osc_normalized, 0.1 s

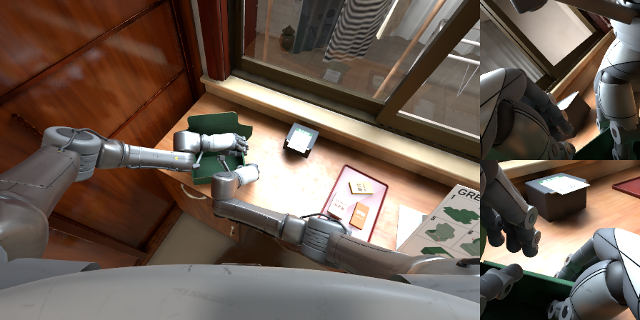R 573 -1 27, 59 17 -79, 22 -98 -5, 4, tips 17 39 134, 23 59 134, 7 59 134, -11 59 130. L 604 13 95, 19 -56 -81, -9 81 -58, 9, tips 16 -38 134, 25 -63 136, 7 -63 136, -11 -63 131. Base. Head 2 58. Camera 124 4 816, 53 2 -85, 4 -100 0

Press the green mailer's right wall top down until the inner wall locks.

[0.000, 0.000, 0.000, 0.000, 0.000, 0.000, 1.00, 0.000, 0.000, 0.000, 0.000, 0.000, 0.000, 0.000, 0.000, 0.000, 0.000, 0.000, 0.000, -0.003, 0.023, -0.029, 0.006, 0.001, 0.021, 0.83, 0.000, 0.000, 0.000, 0.000, 0.000, 0.000, 0.000, 0.000, 0.000, 0.000, 0.000, 0.000, 0.000, 0.000, 0.000, 0.000, 0.000]
